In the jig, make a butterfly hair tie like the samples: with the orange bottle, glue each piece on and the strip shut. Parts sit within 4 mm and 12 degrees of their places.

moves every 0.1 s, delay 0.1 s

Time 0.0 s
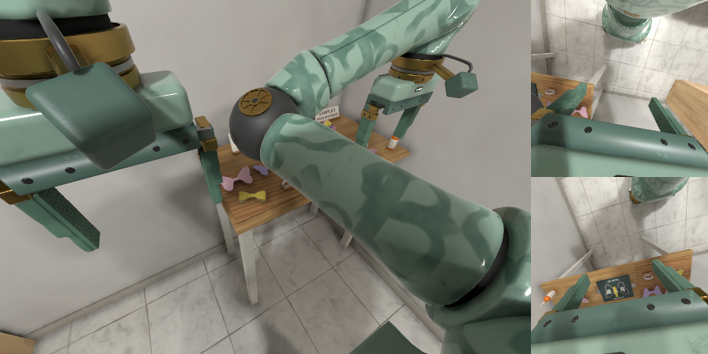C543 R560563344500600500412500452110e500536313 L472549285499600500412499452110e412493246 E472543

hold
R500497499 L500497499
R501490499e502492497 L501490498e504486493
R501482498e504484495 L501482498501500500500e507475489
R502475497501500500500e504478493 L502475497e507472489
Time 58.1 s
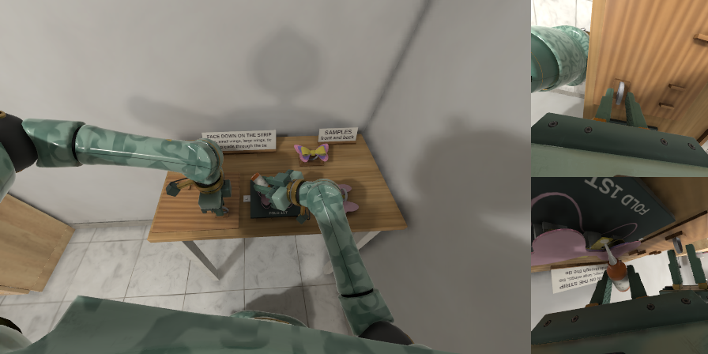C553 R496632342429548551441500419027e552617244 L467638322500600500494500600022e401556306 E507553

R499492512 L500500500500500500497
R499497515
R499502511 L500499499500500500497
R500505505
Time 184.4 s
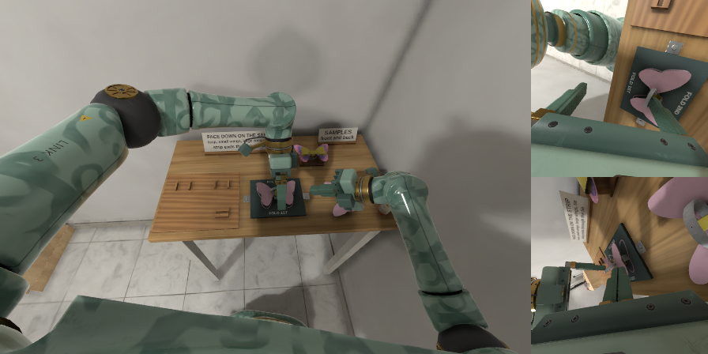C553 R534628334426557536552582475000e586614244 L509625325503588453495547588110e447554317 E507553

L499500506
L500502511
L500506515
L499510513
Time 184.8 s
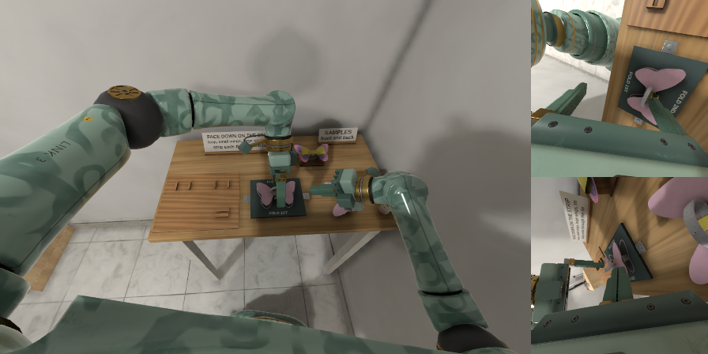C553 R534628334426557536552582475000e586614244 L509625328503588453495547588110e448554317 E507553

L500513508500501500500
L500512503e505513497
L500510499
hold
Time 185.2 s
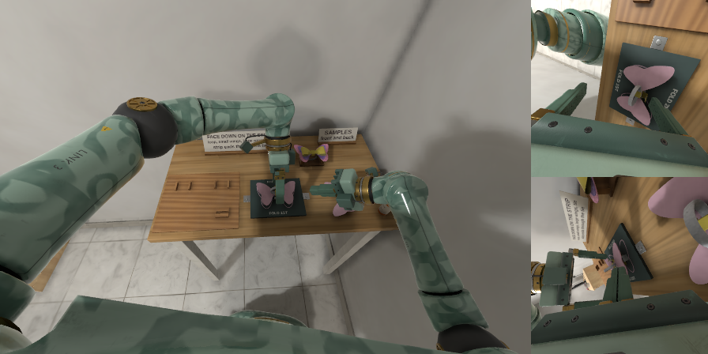C553 R534628333426557536552582475000e586614244 L509630331502588453496548588110e452559316 E507553

L500501499
hold
hold
L500500500
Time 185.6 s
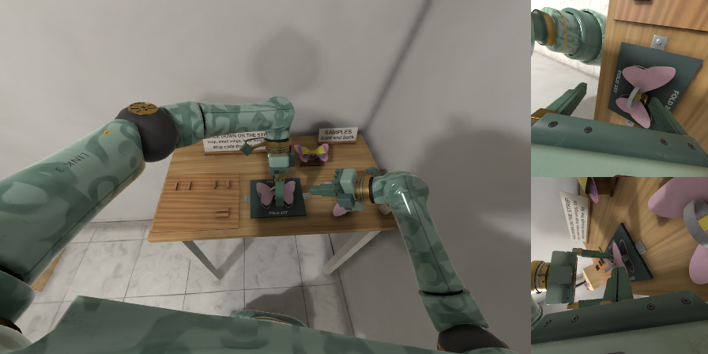C553 R534628333426557536552582475000e586614244 L508631331502588453496547588110e452560315 E507553

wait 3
L500500498
L500500495500499500500
L500499494
L500498495
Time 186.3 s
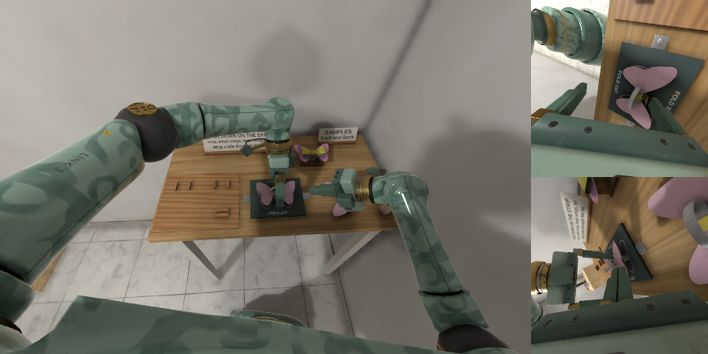C553 R534628333426557536552582475000e586614244 L509631330503588453495547588110e451560315 E507553

L500497495
L500497495
L500498495
L500499496
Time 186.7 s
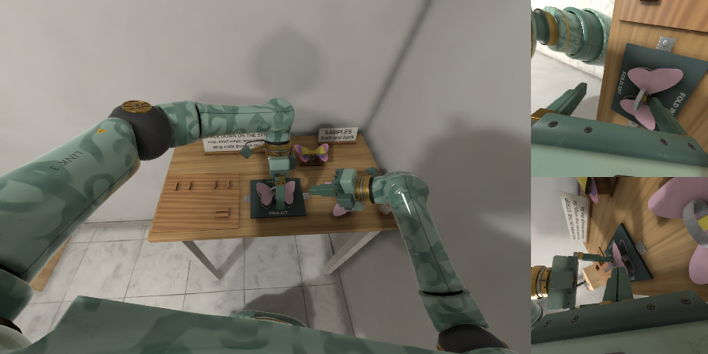C553 R534628333426557536552582475000e586614244 L509631328503588453495547588110e450559316 E507553

L500499497
hold
hold
hold
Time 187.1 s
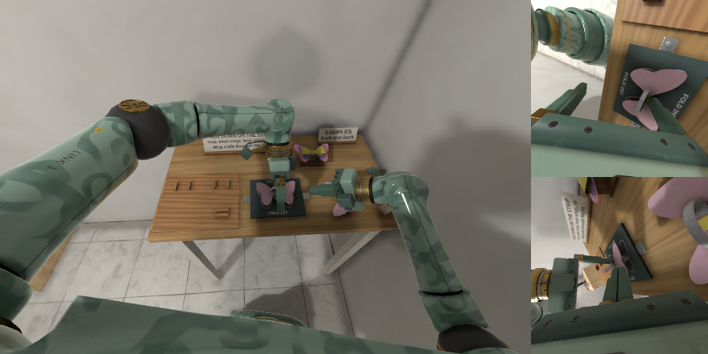C553 R534628333426557536552582475000e586614244 L509630327503588453495547588110e449559316 E507553

hold
hold
hold
L500500502501500500500
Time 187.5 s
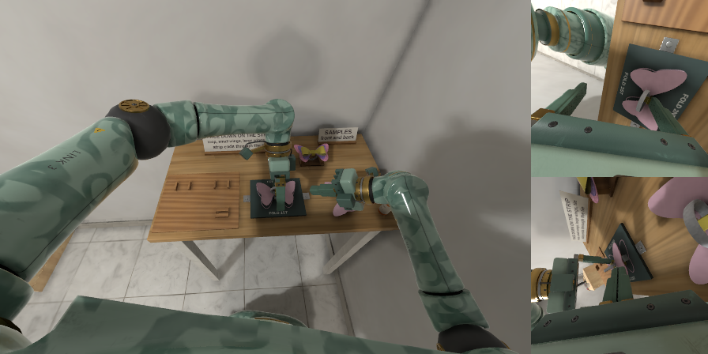C553 R534628333426557536552582475000e586614244 L509630327503588453495547588110e449559316 E507553

L499500505502500500500
L499502507505500500500
L499504507509500501500
L500507505512500501500
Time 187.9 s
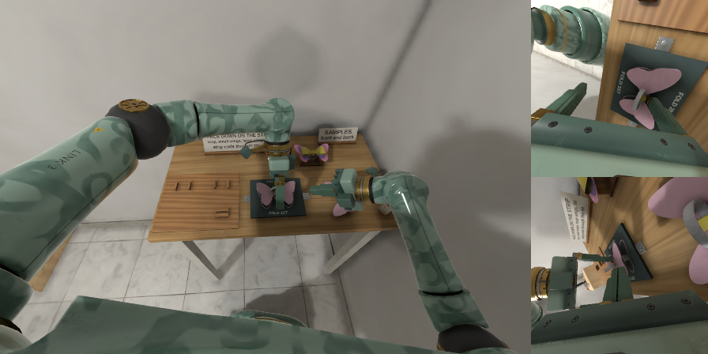C553 R534628333426557536552582475000e586614244 L508631329503590456495544590110e449559316 E507553

L500510502514500501500
L500511500515500501500
L500511498514500500500
L500509498512500500500
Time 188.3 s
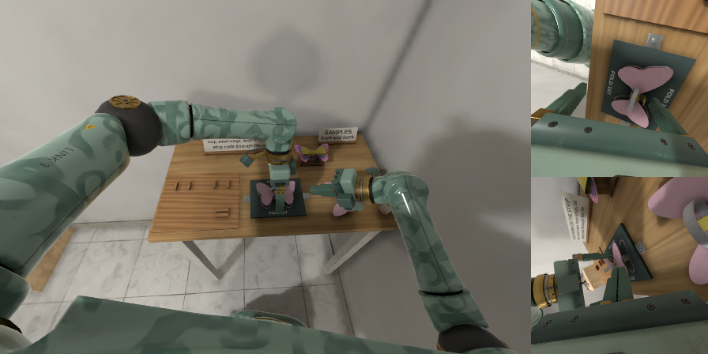C553 R534628333426557536552582475000e586614244 L509635330501597475494525597110e445557317 E507553

L500507498510500500500
L500505499507500500500
L500503499504500500500
hold
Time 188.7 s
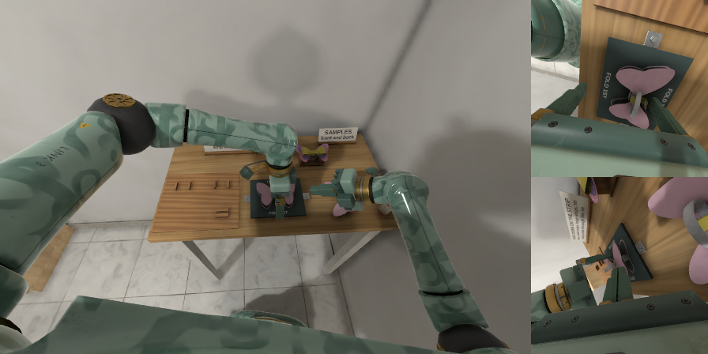C553 R534628333426557536552582475000e586614244 L509638330501599490494510599110e443557317 E507553

L499500500
hold
hold
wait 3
L500500498
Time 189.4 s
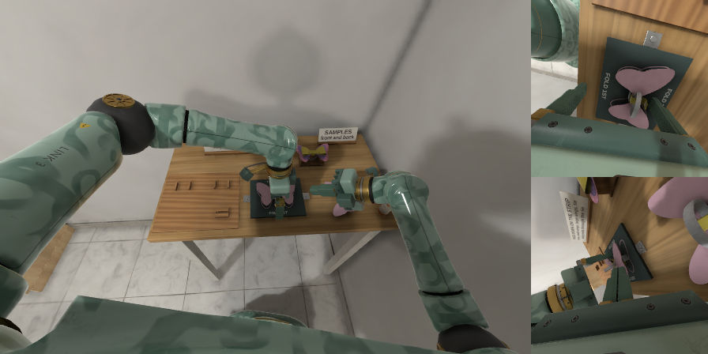C553 R534628333426557536552582475000e586614244 L508639330501600491494509599110e443557317 E507553

L501499496
L501499495
L501499495
L500499496
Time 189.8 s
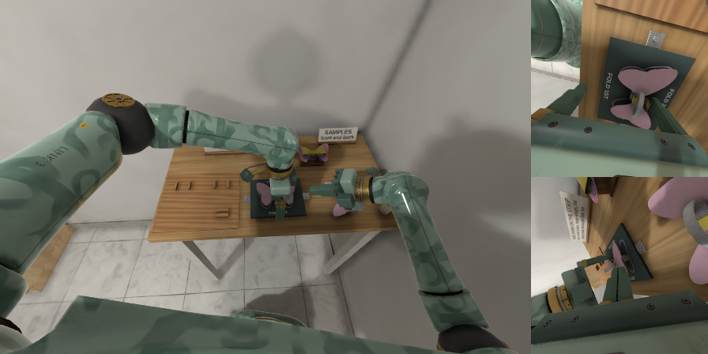C553 R534628333426557536552582475000e586614244 L509639329501600491494509599110e443557317 E507553

L500498497
L500497497
L500497497
hold
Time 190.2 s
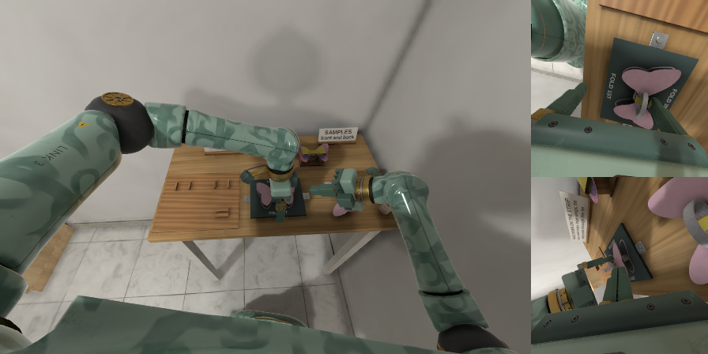C553 R534628333426557536552582475000e586614244 L509638327501600491494509599110e443556317 E507553

L500499499
L500499499
hold
hold
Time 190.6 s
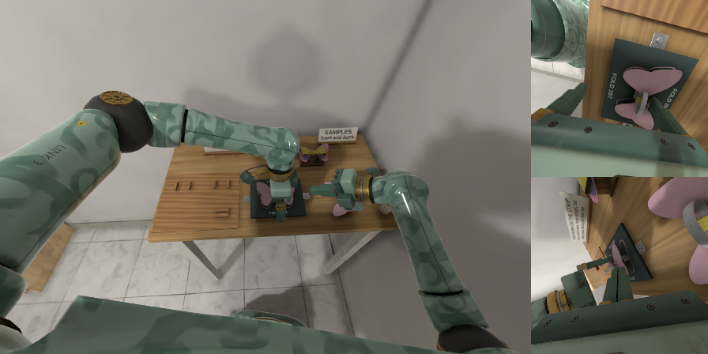C553 R534628333426557536552582475000e586614244 L509638327501600491494509599110e443556317 E507553

hold
hold
hold
hold
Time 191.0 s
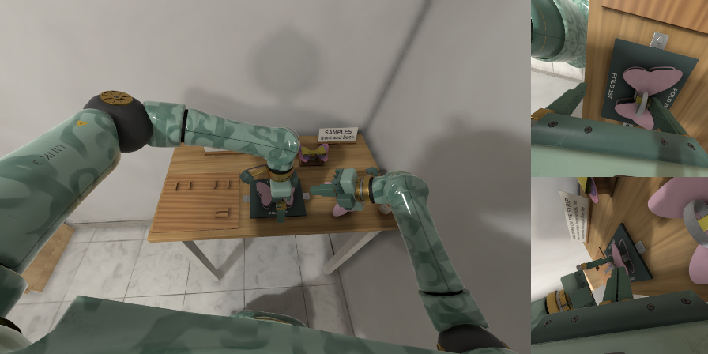C553 R534628333426557536552582475000e586614244 L509637327501600491494509599110e443556317 E507553

L500499498
hold
hold
hold
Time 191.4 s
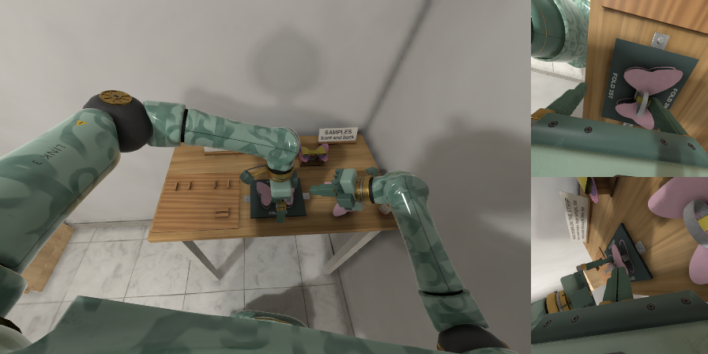C553 R534628333426557536552582475000e586614244 L509637327501600491494509599110e443556317 E507553

hold
L500501499
hold
L500501498
L500500498
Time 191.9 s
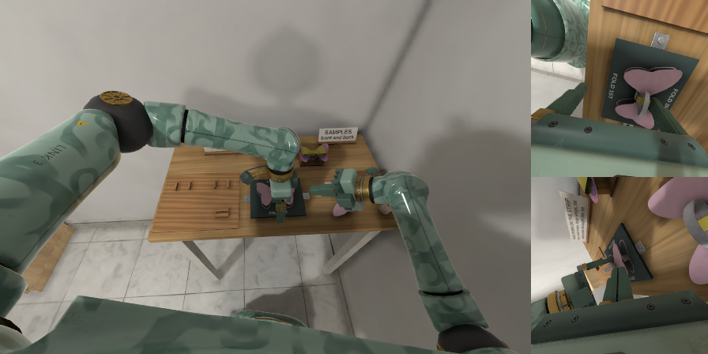C553 R534628333426557536552582475000e586614244 L509638327501600491494509599110e443556317 E507553

L500499498
hold
hold
hold
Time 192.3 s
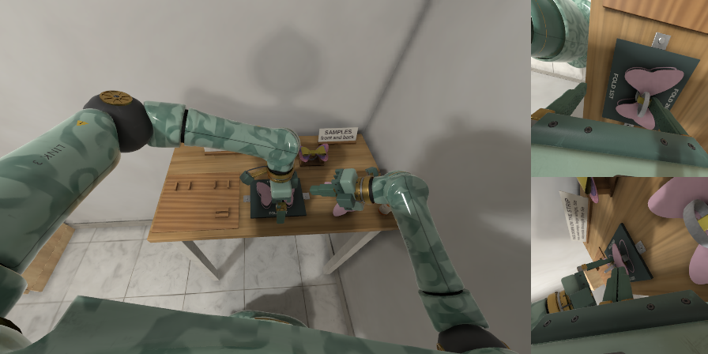C553 R534628333426557536552582475000e586614244 L509637326501600491494509599110e443556317 E507553

hold
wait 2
L499500498
hold
L500499497
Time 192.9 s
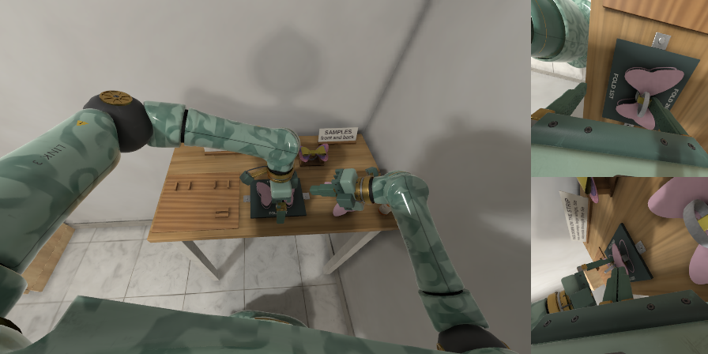C553 R534628333426557536552582475000e586614244 L509638326501600491494509599110e442556317 E507553

hold
L500499498500500501500
hold
L500500499500500500500
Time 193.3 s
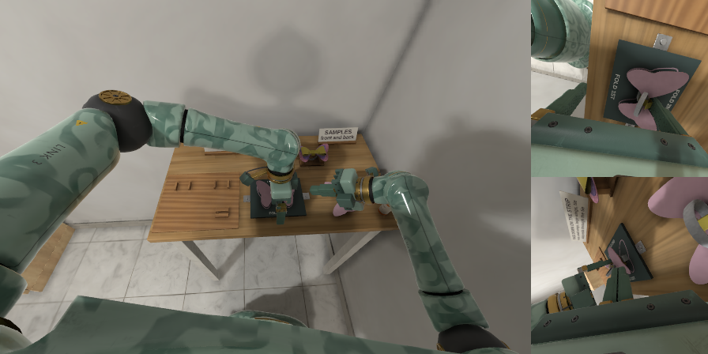C553 R534628333426557536552582475000e586614244 L509637325501600491494509599110e443556317 E507553

hold
hold
hold
hold
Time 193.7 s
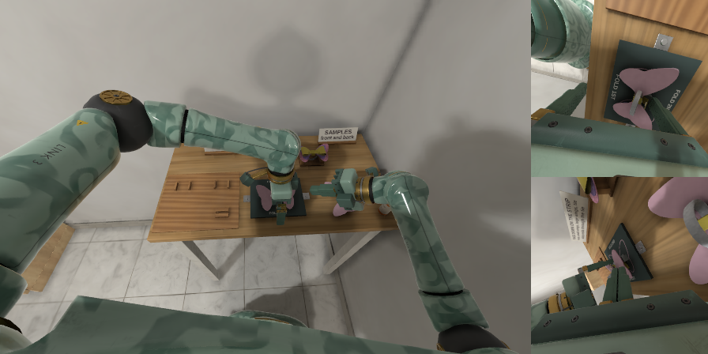C553 R534628333426557536552582475000e586614244 L509637325500600491494509599110e443556317 E507553

hold
hold
hold
L500491500
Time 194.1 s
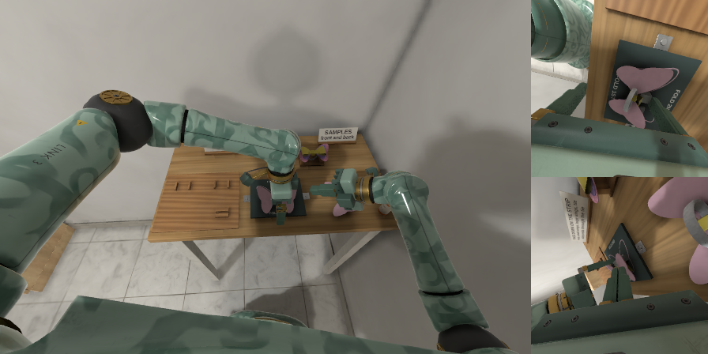C553 R534628333426557536552582475000e586614244 L509637325501600491494509599110e443556317 E507553

L500484500501500500500e499486502
L500486501504500500500
L500493502508500500500
L499499503513500501500
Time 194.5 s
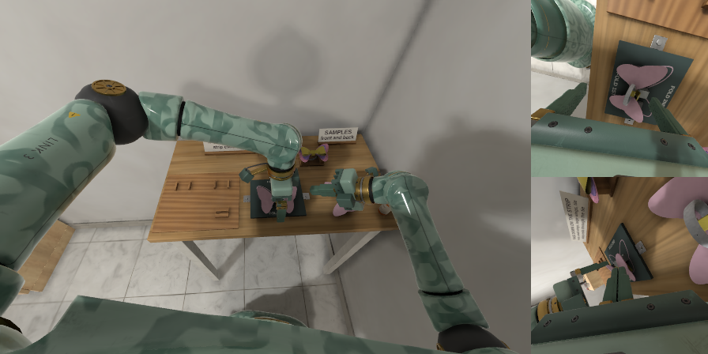C553 R534628333426557536552582475000e586614244 L509633326501600494494506600110e442552318 E507553

L499501503516500501500
L500501503517500500500
L500500503517500500500
L499500503516499500500
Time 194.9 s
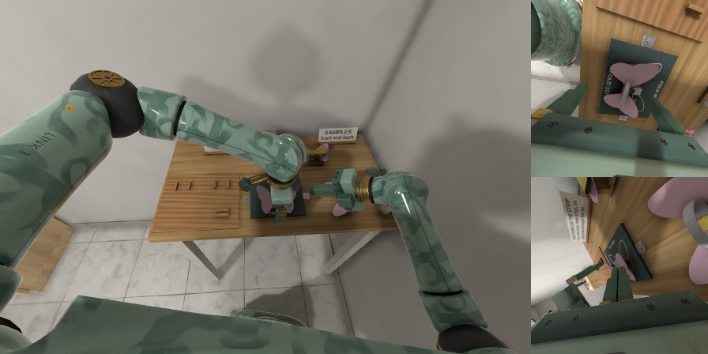C553 R534628333426557536552582475000e586614244 L509633327500599516494484599110e443549318 E507553

L499500503516500501500
L500500502513500501500
L500500502510500500500
L500500501506500500500
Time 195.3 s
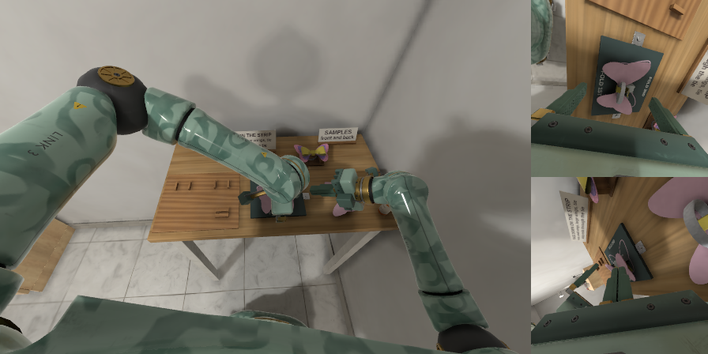C553 R534628333426557536552582475000e586614244 L509633329499593538494462592110e446547318 E507553

L499500500503500500500
hold
hold
hold
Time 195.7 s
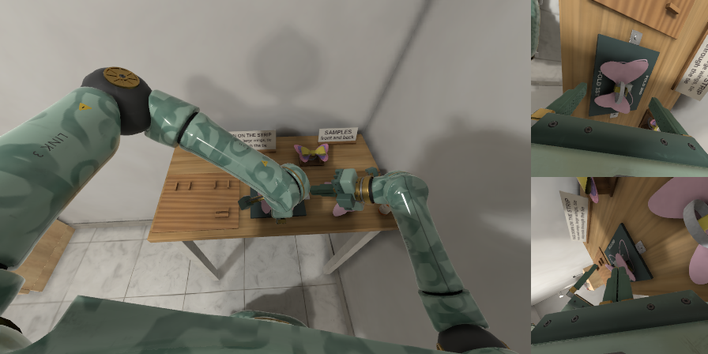C553 R534628333426557536552582475000e586614244 L509633329499590543494457590110e448548318 E507553

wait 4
L500500500497501501497
L501499500493502501500
L501499500492502501500
L500499500492502501497
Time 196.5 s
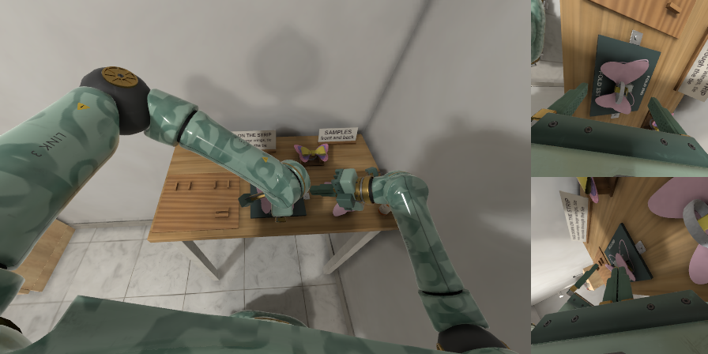C553 R534628333426557536552582475000e586614244 L509633329499592539496461592107e447547318 E507553

hold
L500499500499501500497
hold
L500500499500500500497
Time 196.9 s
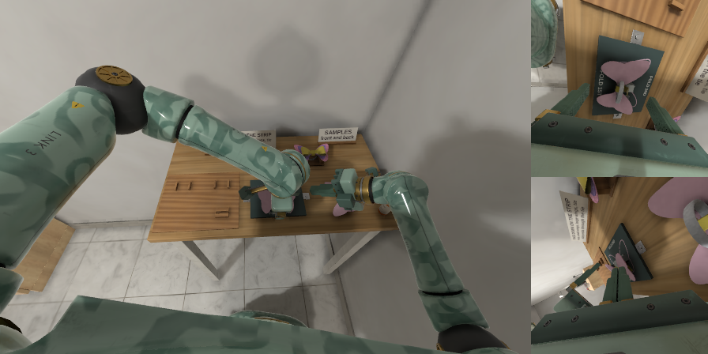C553 R534628333426557536552582475000e586614244 L509633329499595532498468595101e446547318 E507553

hold
L500500500500500500497
L500499500
L500499500500500500497
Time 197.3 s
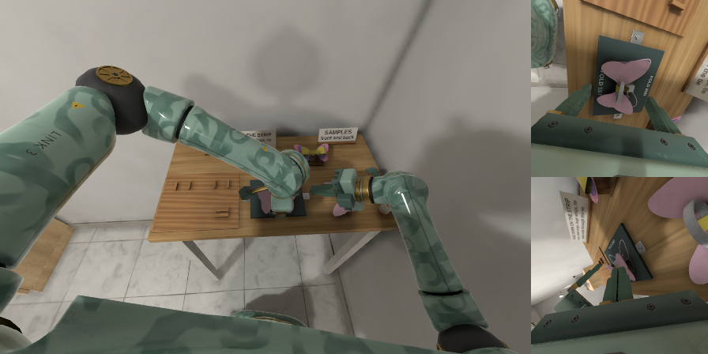C553 R534628333426557536552582475000e586614244 L509633329499595532498468595095e446547318 E507553

hold
L500500499500500500497
hold
L500500499500500500497
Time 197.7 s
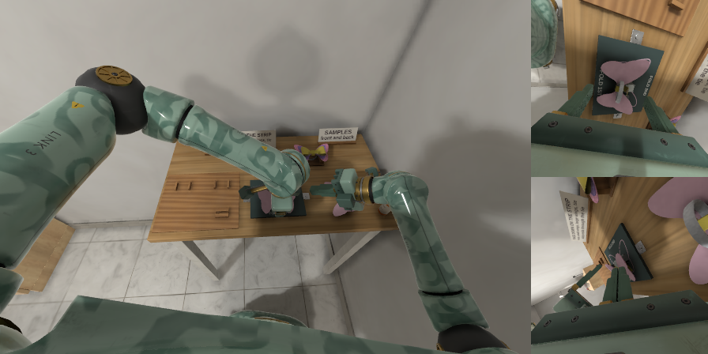C553 R534628333426557536552582475000e586614244 L509633329499595532498468595089e446547318 E507553

L500499500
L500499500500500500497
hold
L499500500500500500497
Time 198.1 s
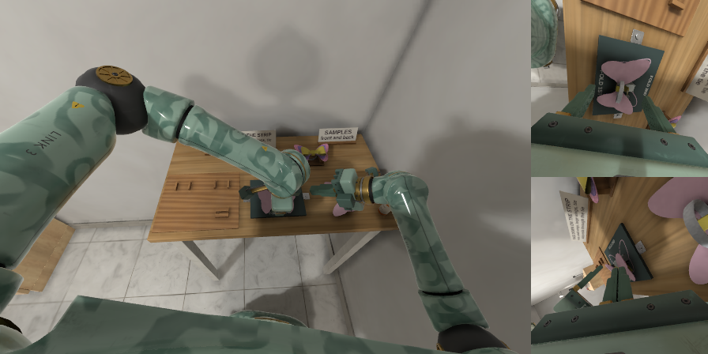C553 R534628333426557536552582475000e586614244 L509633329499595532498468595083e446547318 E507553

hold
L500500499500500500497
hold
L500499499500500500497
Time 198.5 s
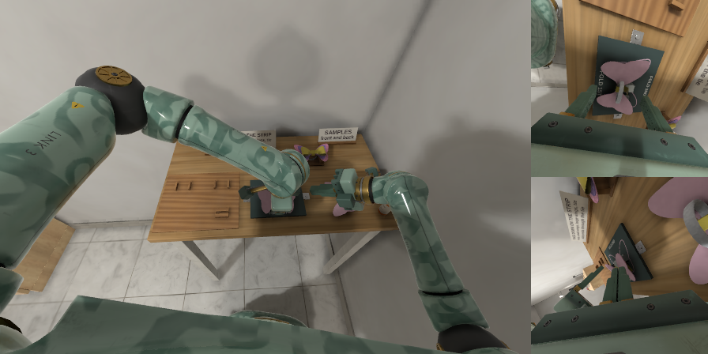C553 R534628333426557536552582475000e586614244 L509633329499595532498468595077e446547318 E507553

L500499500
L500499500500500500497
hold
L500500500500500500497
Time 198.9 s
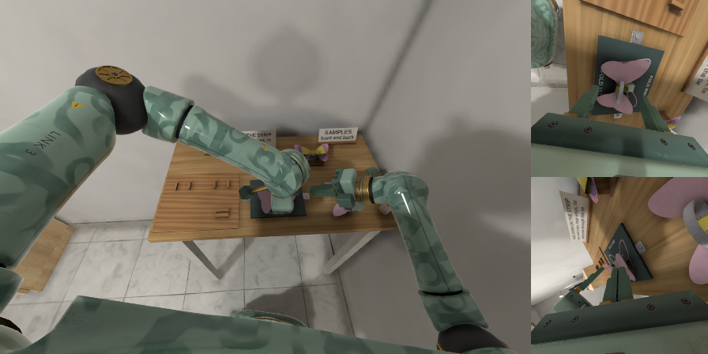C553 R534628333426557536552582475000e586614244 L509633329499595532498468595071e446547318 E507553

hold
L500500499500500500497
hold
L500499500500500500497
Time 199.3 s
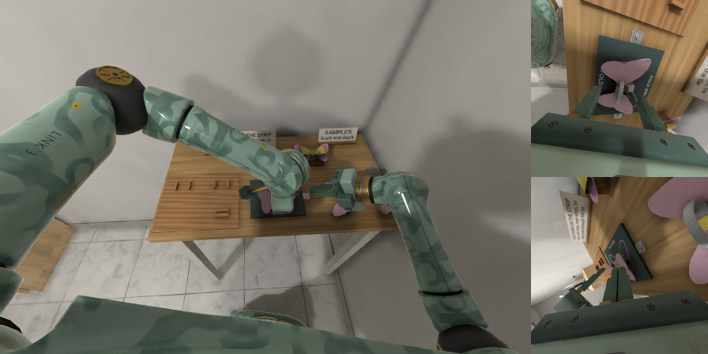C553 R534628333426557536552582475000e586614244 L509633329499595532498468595065e446547318 E507553

hold
L499499500500500500497
hold
L500500499500500500497
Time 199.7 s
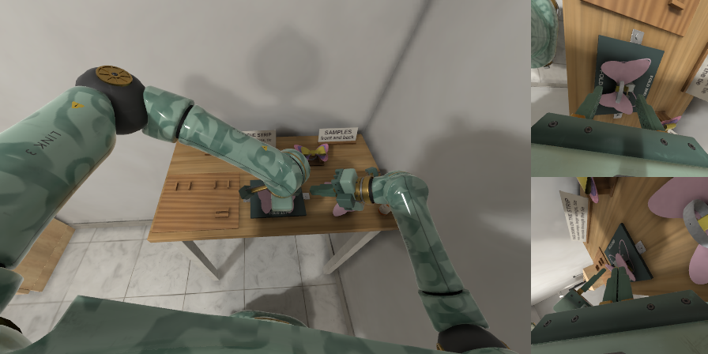C553 R534628333426557536552582475000e586614244 L509633329499595532498468595059e446547318 E507553

hold
L500500500500500500496
hold
L500499500500500500496
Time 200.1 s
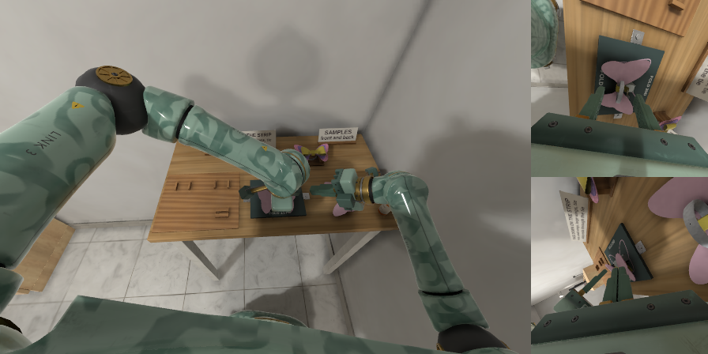C553 R534628333426557536552582475000e586614244 L509633329499595532498468595052e446547318 E507553

L500499499
L500499499501500500496
hold
L500500500500500500496
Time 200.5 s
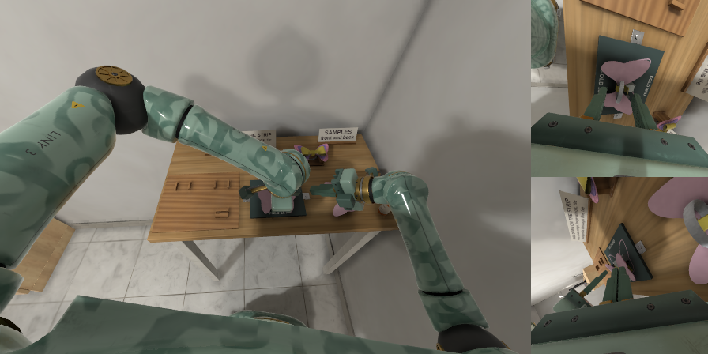C553 R534628333426557536552582475000e586614244 L509633329499595532498468595044e446547318 E507553

hold
L500500499500500500496
hold
L500499500500500500496
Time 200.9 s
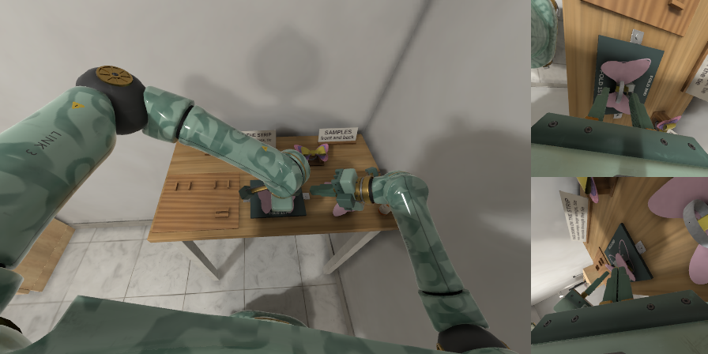C553 R534628333426557536552582475000e586614244 L509633329499595532498468595036e446547318 E507553

hold
L499500500500500500496
L499500499
L500500499500500500496
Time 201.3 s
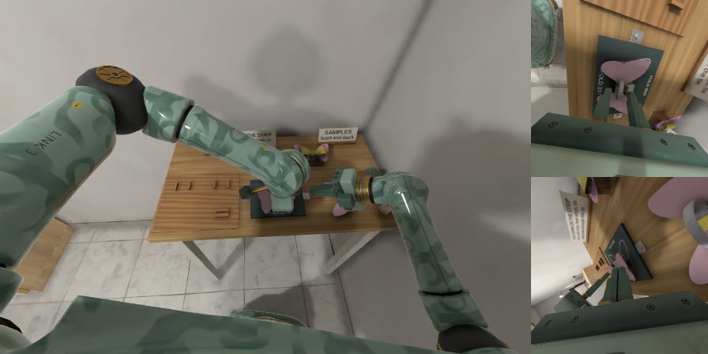C553 R534628333426557536552582475000e586614244 L509633329499595532498468595028e446547318 E507553

hold
L500499500500500500496
hold
L500499500500500500496
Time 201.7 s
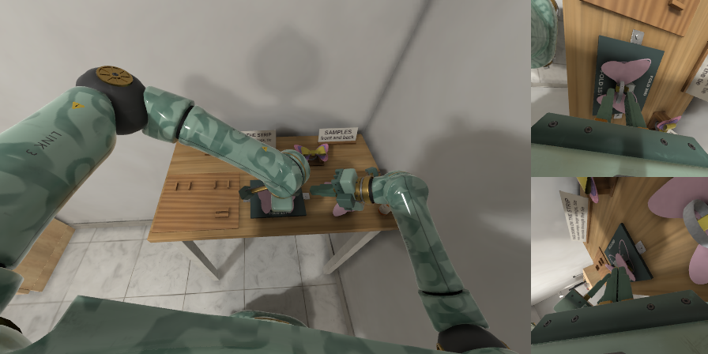C553 R534628333426557536552582475000e586614244 L509633329499595532498468595020e446547318 E507553

hold
L500500499500500500496
hold
L500500499500500500497
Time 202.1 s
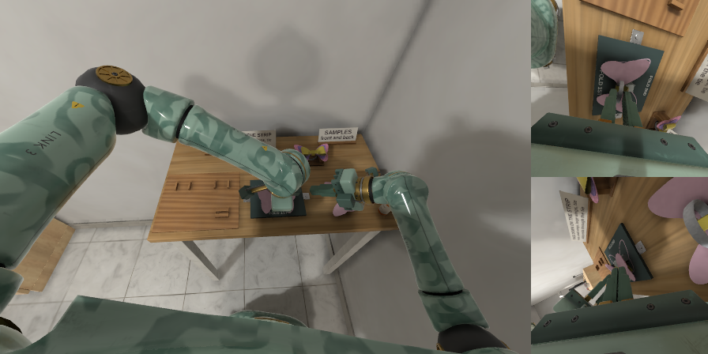C553 R534628333426557536552582475000e586614244 L509633329499595532498468595012e446547318 E507553

hold
L500499500500500500497
hold
hold
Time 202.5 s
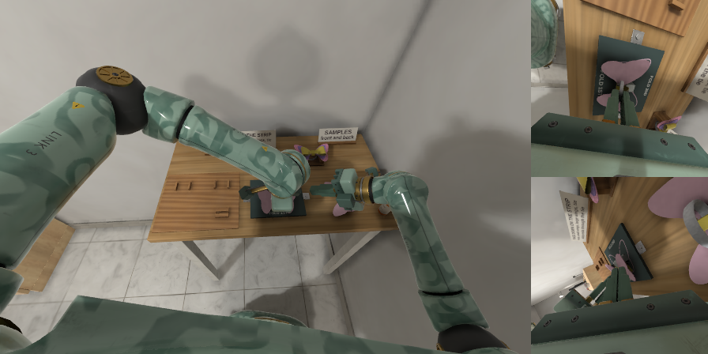C553 R534628333426557536552582475000e586614244 L509633329499595532498468595005e446547318 E507553

hold
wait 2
L499495500
L499492501
L500492502496499500500
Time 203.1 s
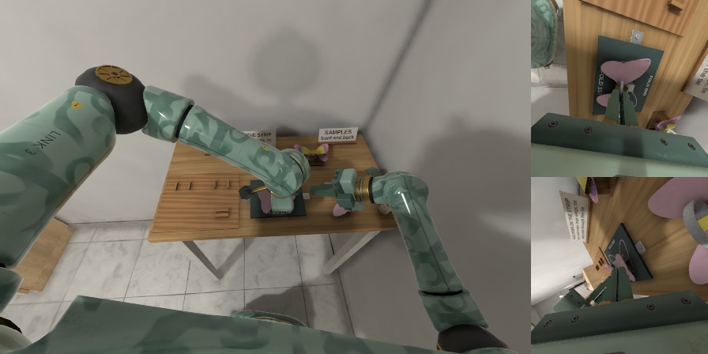C553 R534628333426557536552582475000e586614244 L509632329499595532498468595004e445547318 E507553

L501495504491499500500
L500496507487498499500
L500497508486498499500
L500497507489498499500
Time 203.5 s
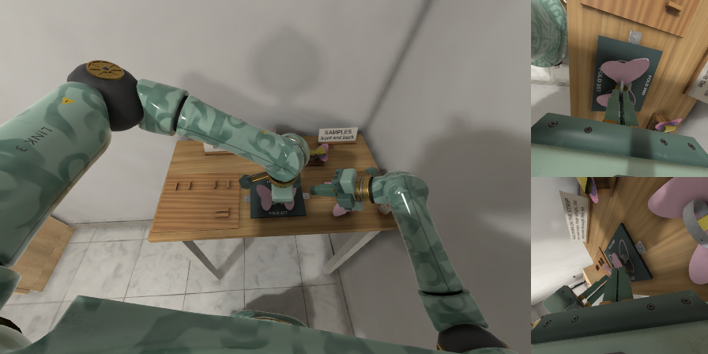C553 R534628333426557536552582475000e586614244 L509630331498598521496479598004e444546318 E507553

L500498507492499499500
L500500508
L500501508
L500500505
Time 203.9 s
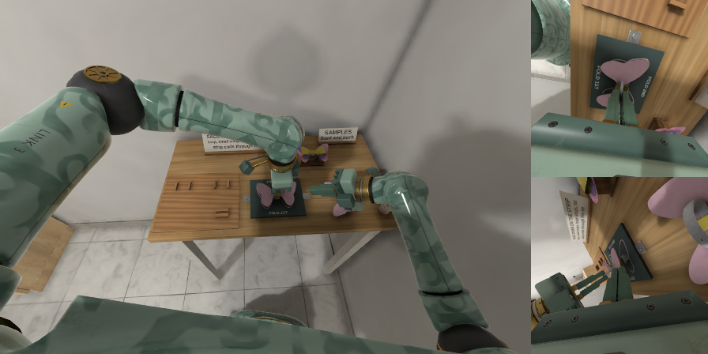C553 R534628333426557536552582475000e586614244 L509630335499600508495492600004e443548318 E507553

L500500502
hold
hold
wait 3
L499502501
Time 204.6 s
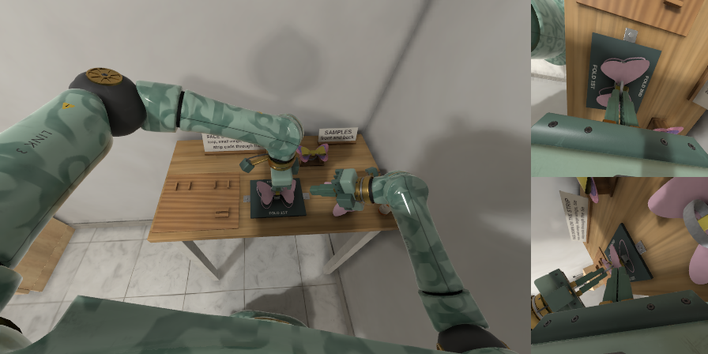C553 R534628333426557536552582475000e586614244 L509630336499600508495492600004e443548318 E507553

L499504501499500501500
L499505501
L500503500500500500500
L500502500
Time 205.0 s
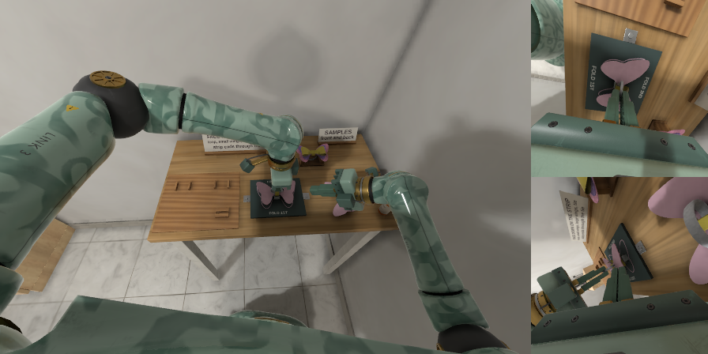C553 R534628333426557536552582475000e586614244 L508631337499600507495493600004e444549318 E507553

hold
hold
hold
L500499499500500500540
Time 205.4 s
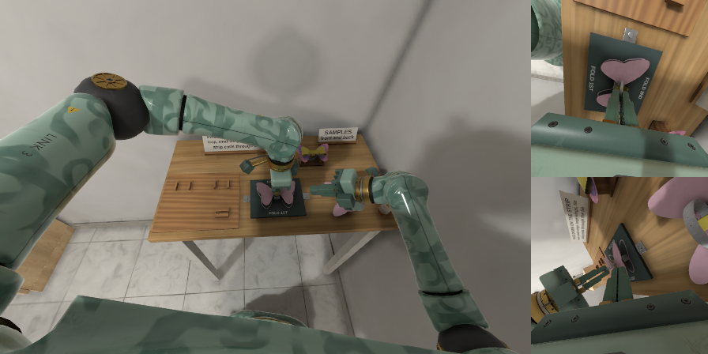C553 R534628333426557536552582475000e586614244 L509632337499600507495493600004e444550318 E507553

L500499499500500500540
L500499500500500500540
L500499500500500500540
L500499499500500500540
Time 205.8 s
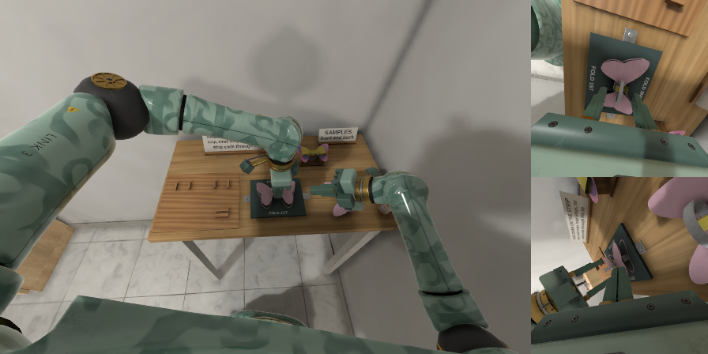C553 R534628333426557536552582475000e586614244 L509632337499600507495493600059e444550318 E507553

L500500499500500500536
hold
hold
hold
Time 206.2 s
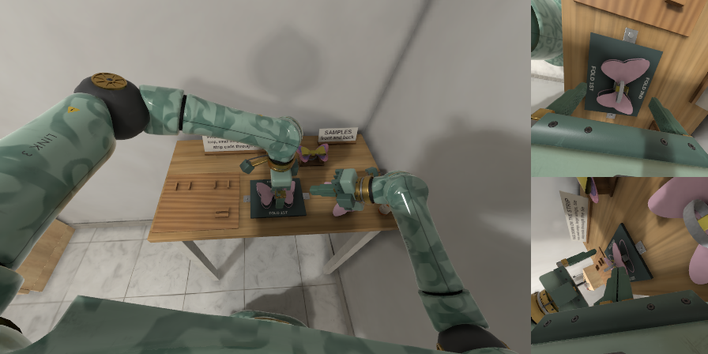C553 R534628333426557536552582475000e586614244 L509632337499600507495493600110e444550318 E507553

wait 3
L500499498495500500500
L500499497489500499500
L500499496485500499500
L499499495483500499500
